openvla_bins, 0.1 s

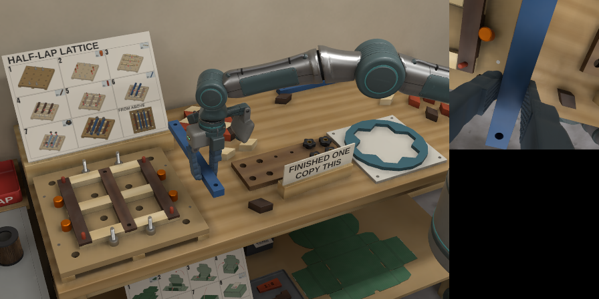R -36 56 1468, -3 79 61, 91 -24 35, 29. Base. Camera 1077, 2 -80 -60

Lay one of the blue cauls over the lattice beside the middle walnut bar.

127 129 128 128 128 128 0 131 143 128
